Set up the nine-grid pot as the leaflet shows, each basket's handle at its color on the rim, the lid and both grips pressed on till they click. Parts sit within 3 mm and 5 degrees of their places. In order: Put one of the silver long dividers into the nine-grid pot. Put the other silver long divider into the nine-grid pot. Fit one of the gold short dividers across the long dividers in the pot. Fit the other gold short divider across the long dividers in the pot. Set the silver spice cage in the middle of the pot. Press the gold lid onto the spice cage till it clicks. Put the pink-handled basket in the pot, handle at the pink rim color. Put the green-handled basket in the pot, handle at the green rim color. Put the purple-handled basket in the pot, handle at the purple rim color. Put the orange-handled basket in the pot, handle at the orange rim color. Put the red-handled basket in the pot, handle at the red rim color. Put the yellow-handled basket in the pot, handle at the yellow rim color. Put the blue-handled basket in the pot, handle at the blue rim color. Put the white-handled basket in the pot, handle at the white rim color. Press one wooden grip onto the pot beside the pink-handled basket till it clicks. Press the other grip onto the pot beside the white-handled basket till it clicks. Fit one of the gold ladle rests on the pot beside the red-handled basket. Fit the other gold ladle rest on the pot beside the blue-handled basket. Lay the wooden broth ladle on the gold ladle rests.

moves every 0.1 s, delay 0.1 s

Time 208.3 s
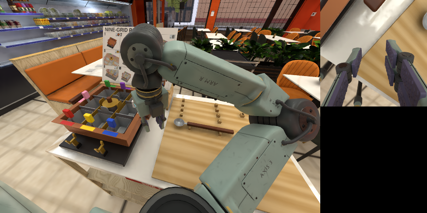C541 R501575312502599510585493552037e582552287

R547509517498481498500e524507455
R547508517497481498500e519503457
R546509517498481499500e514500459
R546509517498481499500e510497462
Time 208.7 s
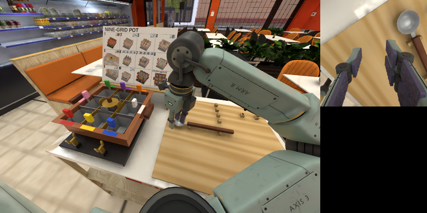C541 R522579319502600506567494574037e591555268

R547510517498481499500e506493464
R547510517498481499500e502488468
R547510517498481500500e500489474
R545511517498482500500e499492483
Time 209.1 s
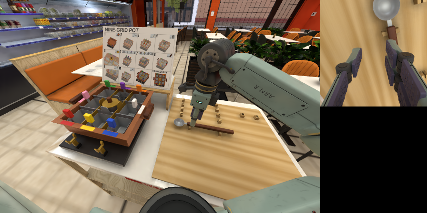C541 R542583326500600502543498590037e593551255

R535513513498486499500e499494490
R522512509499490499500e501501496
R511508505e501503499
hold
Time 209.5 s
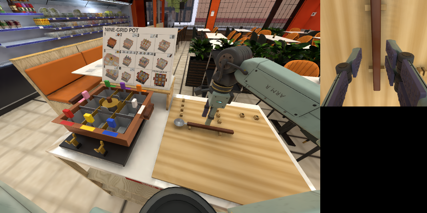C541 R556588331499600499525501597037e593551252

hold
hold
R500508501
R500517501
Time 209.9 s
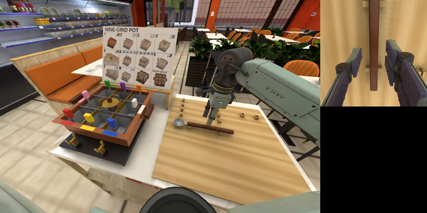C541 R556589331500600500525500597037e593552252

R500523500
R500524500
R500519500
R500512500
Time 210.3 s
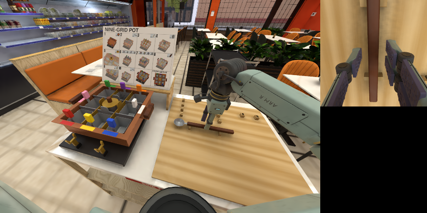C541 R556599331500600500525500597037e595556251

R500505500
R500501500
hold
R500500500500500500464
hold
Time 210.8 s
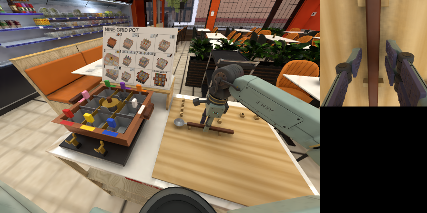C541 R556601331500600500525500597037e595557251

hold
hold
hold
hold
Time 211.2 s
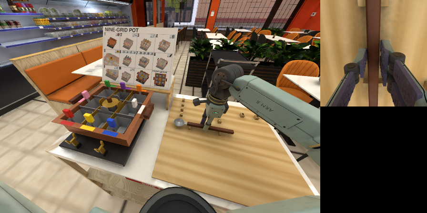C541 R556601331500600500525500597018e595557251

hold
hold
hold
hold
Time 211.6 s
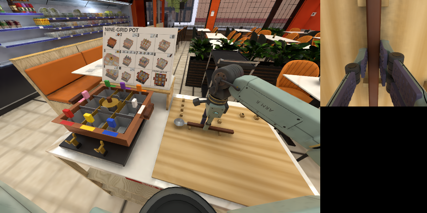C541 R556601331500600500525500597018e595557251

R499489499
R497477498
R488466495501500502500
R478459492502499503500
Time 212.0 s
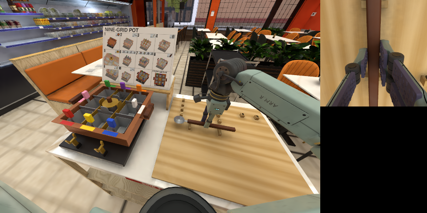C541 R554592330499600501525500597018e594553251

R469458489502499504500
R463462487501500505500
R460466486501500505500
R457468486502500504500
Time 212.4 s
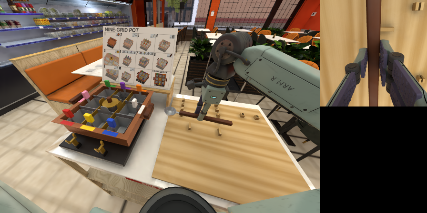C541 R539575325493600504525498597018e590545252

R454472487
R452476488501500502500e486474509
R450482488501500501500e487481518
R449486489e488489531
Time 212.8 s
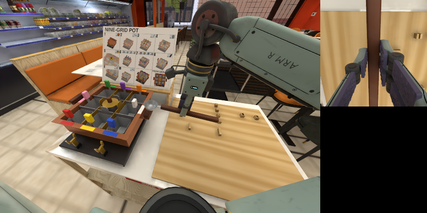C541 R518564319492599506525496597018e585535257

R447490490501499500500e486495543
R445491490501499499500e482498552
R446493490501500499500e476497554
R447493491501500500500e471493549
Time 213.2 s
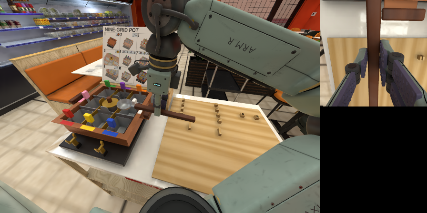C541 R494560314494599508524494597018e576532278

R448494490501500500500e466494548
R446495489501499500500e459498552
R447498488501498500500e454502552
R448501487501498500500e451499543
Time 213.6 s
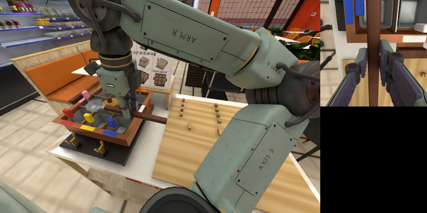C541 R471558310495599509523492597018e558530300

R448504485501497499500e447500539
R449508484500496499500e443505537
R449514485500497498500e441508533
R451520487500499498500e443506524
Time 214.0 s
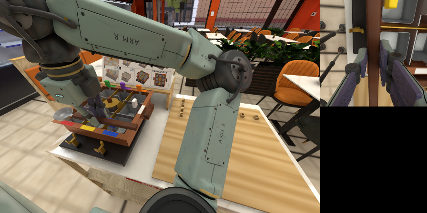C541 R448562303498599510519491598018e533531315

R458528492500502498500e452510519
R466535497500505497500e459515517
R478534500500505498500e475514512
R490527501500503499500
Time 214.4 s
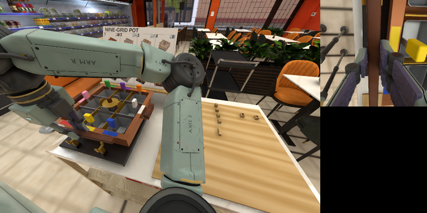C541 R433575301503599510523490597018e515536322

R498515501500502500500
hold
hold
hold
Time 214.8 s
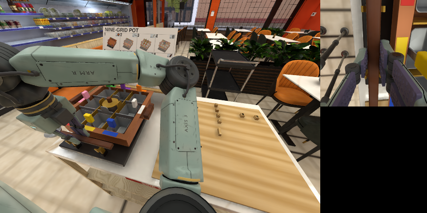C541 R433579301503599510525490596018e514537323

R500507500
R500514500
R500516500
R500513500
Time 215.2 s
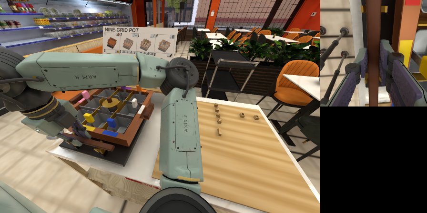C541 R433584301503599510525490596018e515539324

R500510500
R501507500500500500510
R500503500500500500507
hold
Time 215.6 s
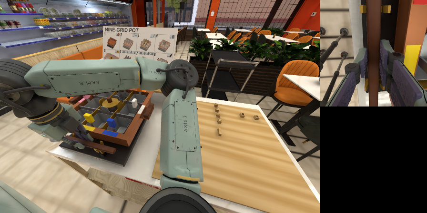C541 R433587301503599510525490596023e515540324

hold
hold
hold
R500495500
R500489500
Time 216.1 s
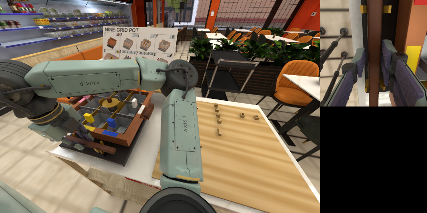C541 R432586301503599510525490596025e515539324

R500487500
R501487500
R500487500
R499487499
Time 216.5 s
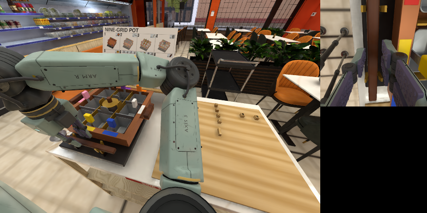C541 R433580301503599510525490596025e515537323

R499488497
R499487497
R499488497499500500500
R499488496
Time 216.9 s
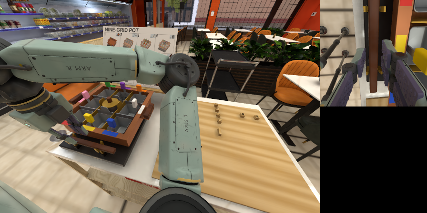C541 R432575300503600509525490596025e514535322

R499488495499500500500
R499488495
R499488495499500500500
R499487495e495498499
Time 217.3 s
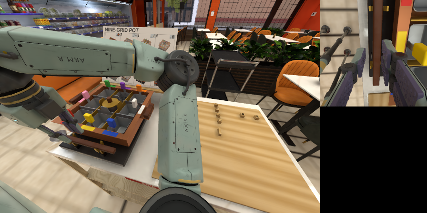C541 R432569297503600508525492596025e513532320

R499488495499500500500e495498499
R498489495499500500540
R498488495499500500540
R499488495499500501540
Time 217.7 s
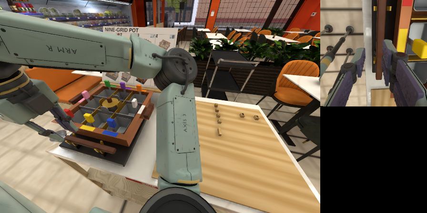C541 R431564295503600506525493597032e511531319

R499488495498500501540
R499489494498500500540
R498489494499500500540
R498488494499500501540
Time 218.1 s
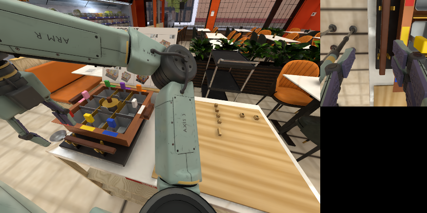C541 R430559293502600504525495597066e510529318

R498488494499500501534e494500500
R499489494499500500500e491503502
R499489494498500500500e491504502
R498489494498500501500e491503502
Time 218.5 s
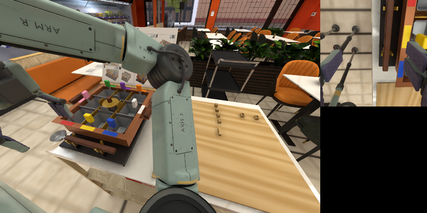C541 R430553290501600502525498597100e506529318

R498490494498500501500e493500500
R498491494e496498498
R499494496
R500498498
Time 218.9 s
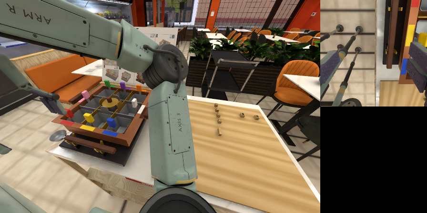C541 R429549288500600500525500597100e504528318

hold
hold
hold
hold
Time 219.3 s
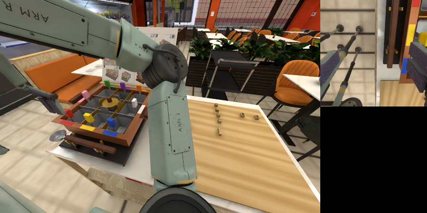C541 R429549288500600500525500597100e504528318

hold
hold
hold
hold
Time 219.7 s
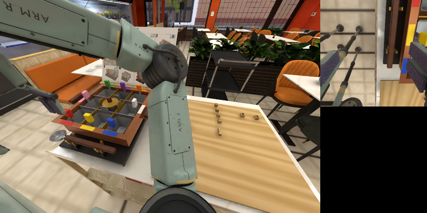C541 R429549288500600500525500597100e504528318

done
